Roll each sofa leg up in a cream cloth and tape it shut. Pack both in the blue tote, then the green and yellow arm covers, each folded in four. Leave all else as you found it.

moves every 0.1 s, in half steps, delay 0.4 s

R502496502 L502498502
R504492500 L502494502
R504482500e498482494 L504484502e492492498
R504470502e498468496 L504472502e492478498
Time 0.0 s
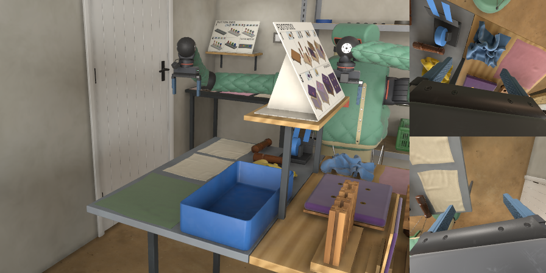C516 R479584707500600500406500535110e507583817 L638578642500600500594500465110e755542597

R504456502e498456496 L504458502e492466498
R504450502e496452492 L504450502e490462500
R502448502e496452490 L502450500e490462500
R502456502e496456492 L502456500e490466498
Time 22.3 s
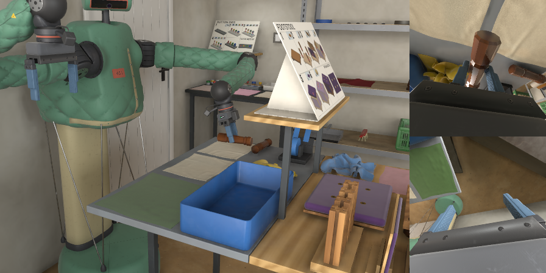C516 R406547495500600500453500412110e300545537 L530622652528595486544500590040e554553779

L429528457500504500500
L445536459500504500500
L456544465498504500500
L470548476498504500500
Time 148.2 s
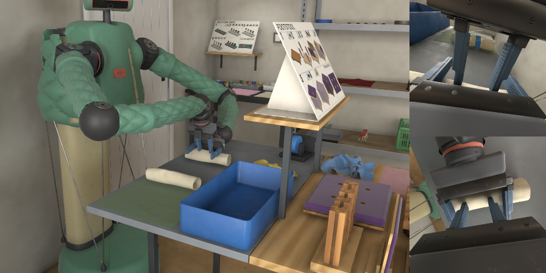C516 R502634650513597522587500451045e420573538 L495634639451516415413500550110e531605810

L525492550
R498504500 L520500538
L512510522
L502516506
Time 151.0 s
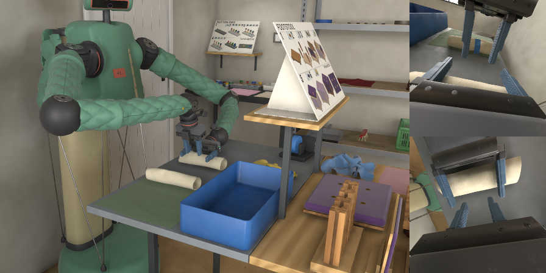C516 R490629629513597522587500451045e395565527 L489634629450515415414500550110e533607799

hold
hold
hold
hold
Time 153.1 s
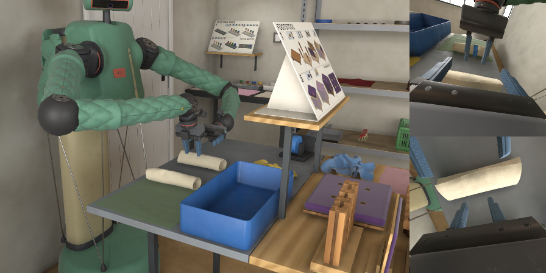C516 R490629628513597522587500451045e394565527 L498620645451516414413500550110e533596817

L551480565516496524496e485462548
L553484567516496524500e485464544
L557484567516498526495
L563486565518498526500
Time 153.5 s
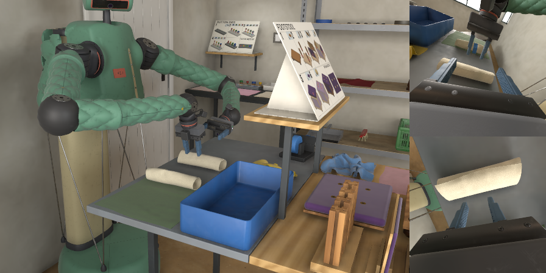C516 R490629628513597522587500451045e394565527 L506617657450517415414486548092e529589829

L567488565520496526496
L571488565520496528500
L573490563518496528496
L577494559518496528500e500474510
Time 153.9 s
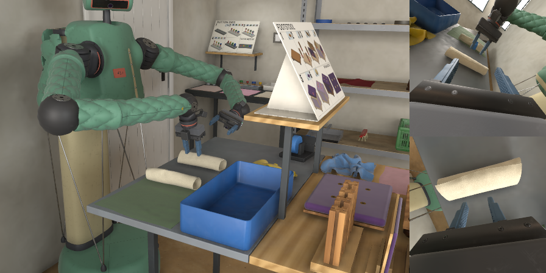C516 R490629628513597522587500451045e394565527 L519613672449517416417463543083e525580841

L583496559520496528495
L585496553520498528500
L587498551522498528496
L587500547522496528500
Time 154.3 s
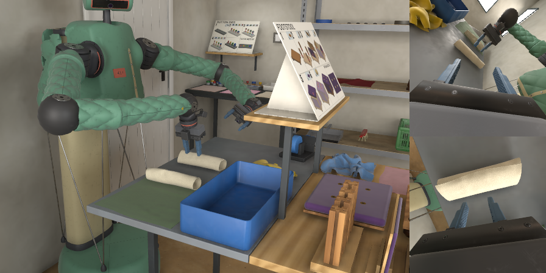C516 R490629628513597522587500451045e394565527 L534611686448518417427441534075e522573848

L591502543520496530495
L594506535520496530500
L592508529520496528496e535502454
L596508523520496528500
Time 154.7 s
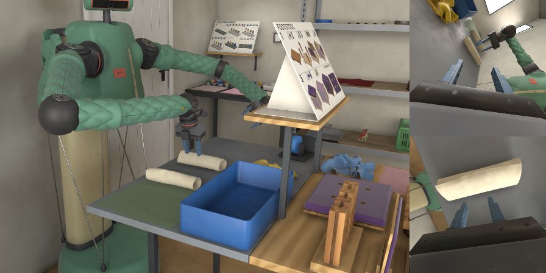C516 R490629628513597522587500450045e394565527 L554611699445519418441422522066e522568850

L596508519520496528495
L592512509520496526500
L590512503520496526496
L590512495518496524500
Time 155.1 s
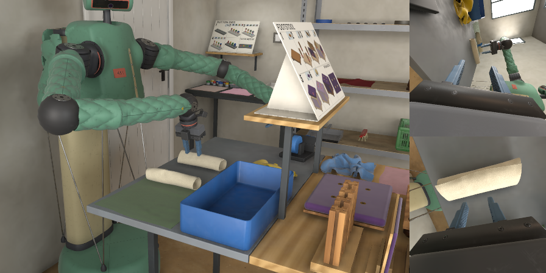C516 R490629628513597522587500450045e394565527 L575613708444518419460408507057e526567845

L586514489514498518495
L580516479e545522393
L574516473502498502496e543522389
L566516465e540526382
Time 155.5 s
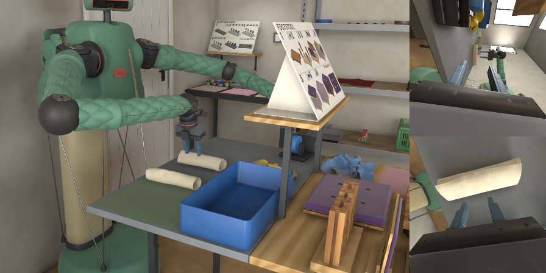C516 R490629628513597522587500450045e394565527 L596616711442517420481402493048e534569833

L561518457500500500496e534530370
L549516449e532526366
L535516442500500498495
L513512440
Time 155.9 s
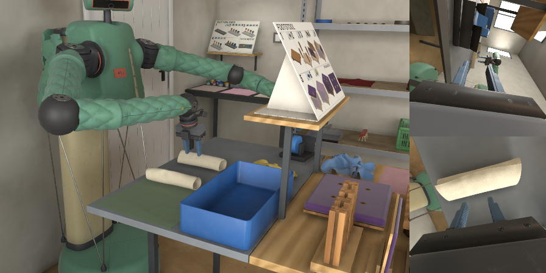C516 R490629628513597522587500451045e394565527 L615620708441517421490401486039e542572814

L495508444
L492504466
L494500488
hold
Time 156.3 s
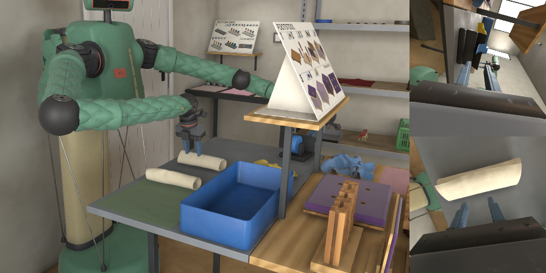C516 R490629628513597522587500451045e394565527 L627624698441517421490401486030e548576793

hold
L492498492500500500497
L488498486500500500495
L484500482
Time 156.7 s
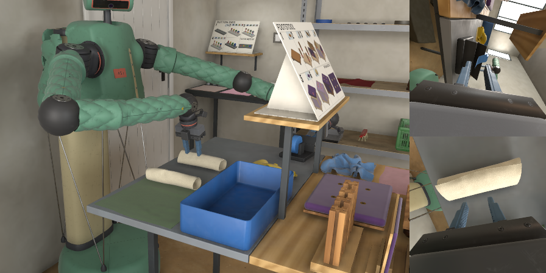C516 R490629628513597522587500451045e394565527 L627626691441517421490401486030e549577787

L482500482500500500497
L482500482
L486498484
hold
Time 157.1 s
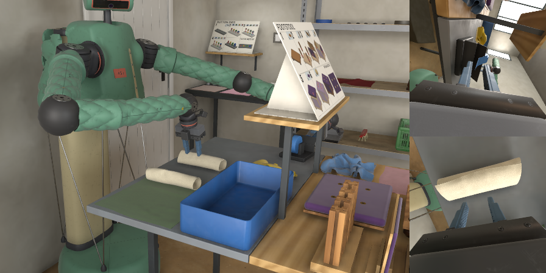C516 R490629628513597522587500450045e394565527 L626626688441517421490401486025e549578787

hold
L496496500500500498489
hold
hold
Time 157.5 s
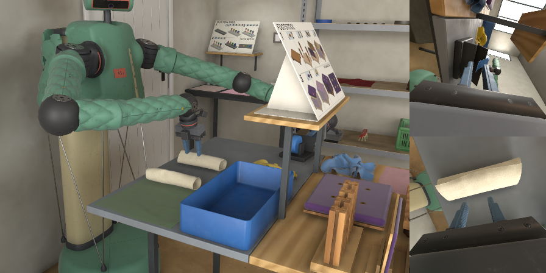C516 R490629628513597522587500451045e394565527 L623627685441517421490401486022e548578787

L498496500500500500489
hold
L496496500
hold
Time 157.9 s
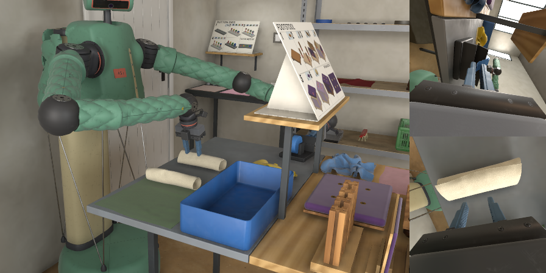C516 R490629628513597522587500451045e394565527 L623627685441517421489401486011e548578787

hold
hold
hold
hold
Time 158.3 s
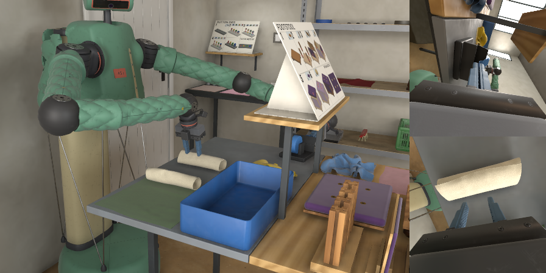C516 R490629628513597522587500451045e394565527 L623627685441517421490401486001e548578787

L496494500
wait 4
L496488500508500494500
L496482500516498488500
L496474502522498484500
L494474500524500482500
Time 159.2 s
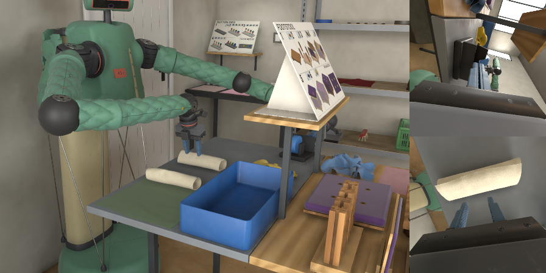C516 R490629628513597522587500451045e394565527 L623627685441517421490401486001e548578788

L496474500524500480500
L496476498524500482500
L498476500522500484500
L498480500520502486500e508462482
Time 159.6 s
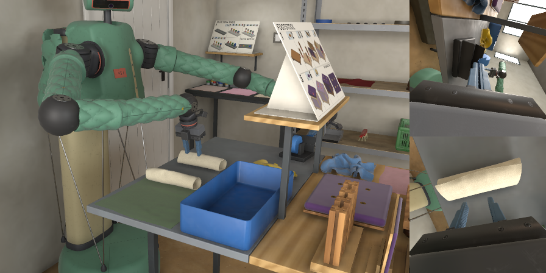C516 R490629628513597522587500451045e394565527 L623624685444529423483404477001e549572792

L496482500516500488500
L496482500512500490500
L500486504
hold
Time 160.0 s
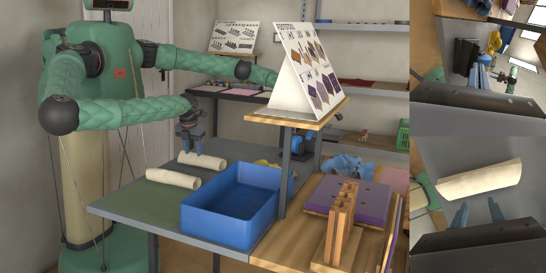C516 R490629628513597522587500450045e394565527 L623619685449551430470414459001e550562797

L502490506500500500500
hold
hold
L496490500510500492500
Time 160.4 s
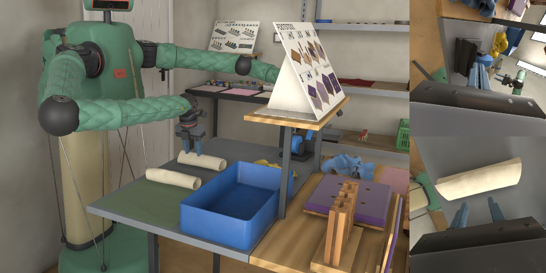C516 R490629628513597522587500450045e394565527 L622618684452559435465419453001e551556798

L492492496522500484500
L490490492528500478500
L490490490530500478500
L488490490530500478500
L488492490530502478500
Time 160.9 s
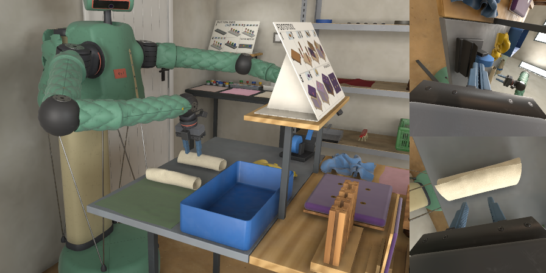C516 R490629628513597522587500451045e394565527 L622618684455564438462423449001e551555798

L488492490530502478500
L488492488530500478500e509454454
L486496488530500478500
L486496486532500476500
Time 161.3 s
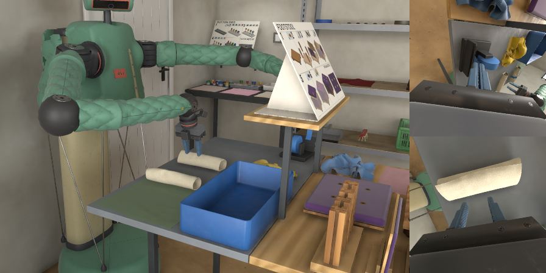C516 R490629628513597522587500451045e394565527 L620617682467582454452443434001e551544797

L488500488530500478500
L488500486530500478500
L488500488528500478500
L488500488526500480500
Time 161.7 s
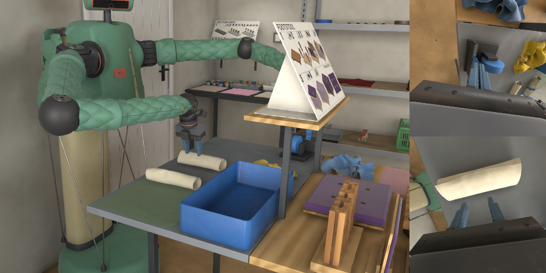C516 R490629628513597522587500451045e394565527 L618616679481595474444468424001e552533792

L488498488526500482500
L488496490524500482500
L490494490520500484500
L488494490516500488500e501486444
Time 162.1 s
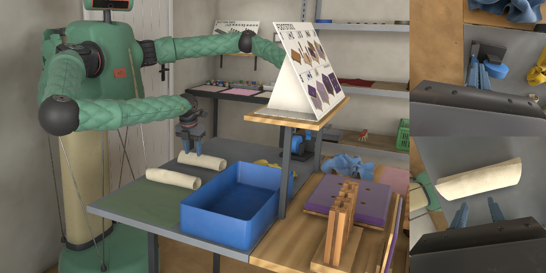C516 R490629628513597522587500451045e394565527 L616617676497600495441494420001e553524784

L490490490512500492500
L490490490508500494500
L492490494504500496500
L492490494
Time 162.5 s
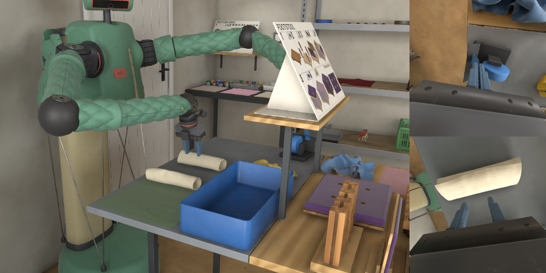C516 R490629628513597522587500451045e394565527 L614617674507599510441512420001e553518774

L494492498
hold
hold
hold
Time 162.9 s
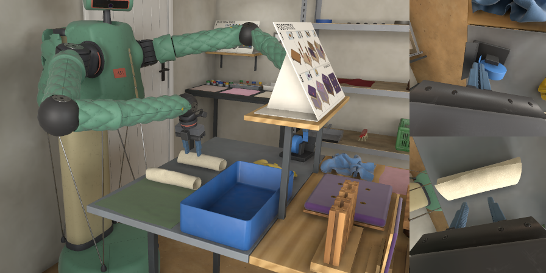C516 R490629628513597522587500451045e394565527 L613615671512598516442520421001e553514769

hold
hold
L500498502
hold
